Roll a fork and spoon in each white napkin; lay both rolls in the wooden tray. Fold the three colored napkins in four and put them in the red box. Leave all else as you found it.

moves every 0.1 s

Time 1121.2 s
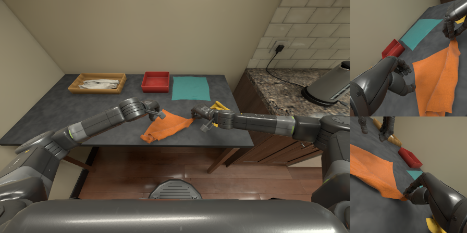C553 R529639354480594528445466576000t512546623i521547625m508554627r487547622l472549609e617573287 L475626347502600509473509404035t515478624i521429625m504428625r487428622l473426609e396593285 E500553

L511509537496516501500
L511512534497515501500
L510513528497514501500
L510514524497513501500
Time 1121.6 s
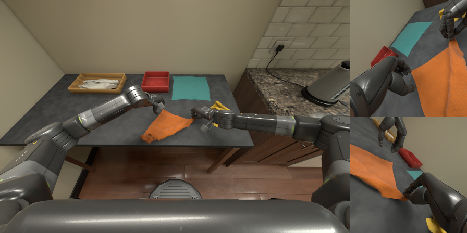C553 R529639354480594528445466576000t512546623i521547625m508554627r487547622l472549609e617573287 L479630359502600504456504410035t515478624i521429625m504428625r487428622l473426609e401590291 E500553

L508515519498511501500
L507516514499508501500
L505517510499505501500
L505518508499503501500
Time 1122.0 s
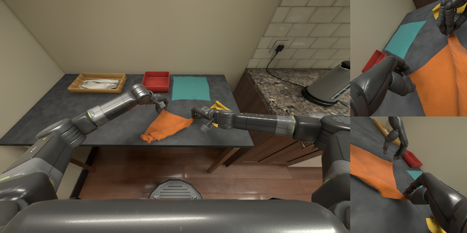C553 R529639353480594528445466576000t512546623i521547625m508554627r487547622l472549609e617573287 L482637366500600500445501417035t515478624i521429625m504428625r487428622l473426609e407590295 E500553

L503513504500502500500
hold
hold
hold
